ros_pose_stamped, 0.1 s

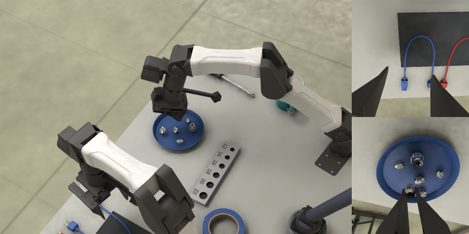R 488 -61 58, 16 18 -97, -74 67 0, 17. L 398 298 119, -2 3 -100, 8 100 3, 75. Camera -162 613 1282, 43 -43 -80, -76 -65 -6
right_pose: {position: {x: 0.4880, y: -0.0614, z: 0.0576}, orientation: {x: -0.402, y: 0.907, z: 0.050, w: 0.112}}
right_gripper: {position: 0.0168}
left_pose: {position: {x: 0.3984, y: 0.2975, z: 0.1192}, orientation: {x: -0.040, y: -0.999, z: -0.013, w: 0.010}}
left_gripper: {position: 0.0750}

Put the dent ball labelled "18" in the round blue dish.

right_pose: {position: {x: 0.5003, y: -0.0668, z: 0.0531}, orientation: {x: -0.398, y: 0.908, z: 0.050, w: 0.118}}
right_gripper: {position: 0.0146}
left_pose: {position: {x: 0.3985, y: 0.2973, z: 0.1193}, orientation: {x: -0.040, y: -0.999, z: -0.013, w: 0.010}}
